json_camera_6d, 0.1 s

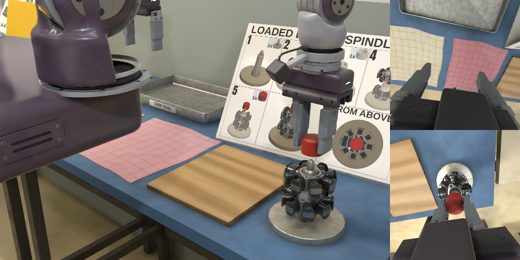R 190 18 749, 1 92 38, 72 26 -65, 35. L -133 -223 1179, 2 92 38, 73 25 -64, 94. Base. Camera 466, -2 -92 -38
{"right": {"position": [0.190, 0.018, 0.749], "rotation": [0.696, -0.282, 0.660, 0.718, 0.256, -0.648], "gripper": 0.035}, "left": {"position": [-0.133, -0.223, 1.179], "rotation": [0.683, -0.291, 0.670, 0.730, 0.250, -0.636], "gripper": 0.094}, "base": [0.000, 0.000, 0.000]}

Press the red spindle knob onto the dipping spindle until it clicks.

{"right": {"position": [0.190, 0.026, 0.752], "rotation": [0.697, -0.281, 0.660, 0.717, 0.256, -0.648], "gripper": 0.025}, "left": {"position": [-0.133, -0.223, 1.179], "rotation": [0.683, -0.292, 0.670, 0.730, 0.250, -0.636], "gripper": 0.094}, "base": [0.000, 0.000, 0.000]}
